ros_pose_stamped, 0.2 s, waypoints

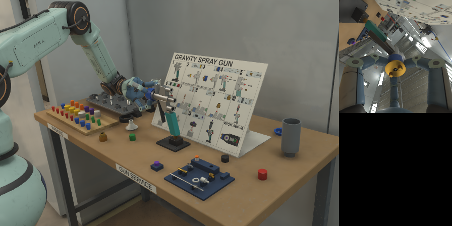R 486 -8 945, -1 -100 1, 25 0 97, 35, tips 0 -25 132, 19 16 132, -25 10 132. Base. Camera -170 -836 1268, 62 70 -35, 73 -68 -7
pose: {position: {x: 0.4858, y: -0.0077, z: 0.9446}, orientation: {x: 0.699, y: 0.084, z: -0.092, w: 0.704}}
gripper: {position: 0.0352}
thumb: {thumb_x: 0.0000, thumb_y: -0.0253, thumb_z: 0.1320}
index: {index_x: 0.0194, index_y: 0.0158, index_z: 0.1317}
middle: {middle_x: -0.0246, middle_y: 0.0096, middle_z: 0.1317}
base: {forward: 0.0000, left: 0.0000, turn_left: 0.000}

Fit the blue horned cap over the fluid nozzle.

pose: {position: {x: 0.4857, y: -0.0061, z: 0.9451}, orientation: {x: 0.660, y: 0.251, z: -0.256, w: 0.660}}
gripper: {position: 0.0211}
thumb: {thumb_x: 0.0000, thumb_y: -0.0135, thumb_z: 0.1256}
index: {index_x: 0.0067, index_y: 0.0023, index_z: 0.1217}
middle: {middle_x: -0.0050, middle_y: 0.0051, middle_z: 0.1213}
base: {forward: 0.0000, left: -0.0003, turn_left: -0.001}
